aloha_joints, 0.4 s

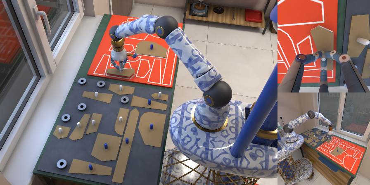R joints 37 57 11 72 -14 53 -79, 553 -298 60, -2 -2 -100, 55 83 -3, 9, tips 0 -13 146, 10 6 146, -11 6 146. Torso joints 520. Base. Camera 220 767 1233, 13 -61 -78, -98 -21 0
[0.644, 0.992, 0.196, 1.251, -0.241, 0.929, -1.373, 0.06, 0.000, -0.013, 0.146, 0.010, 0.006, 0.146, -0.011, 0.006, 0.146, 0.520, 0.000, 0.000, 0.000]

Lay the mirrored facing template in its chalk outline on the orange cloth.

[0.638, 1.018, 0.187, 1.257, -0.250, 0.892, -1.363, 0.00, 0.000, 0.002, 0.138, -0.009, -0.005, 0.133, 0.008, -0.004, 0.133, 0.520, 0.000, 0.000, 0.000]
